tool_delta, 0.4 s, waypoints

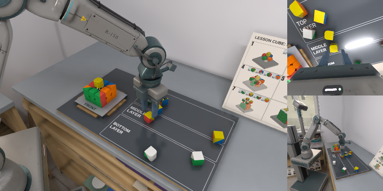R 23 499 505, 1 100 0, 67 0 -74, 39. Camera 1351, 0 65 76, 100 -1 0

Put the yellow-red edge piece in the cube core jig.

R502493539500500500500
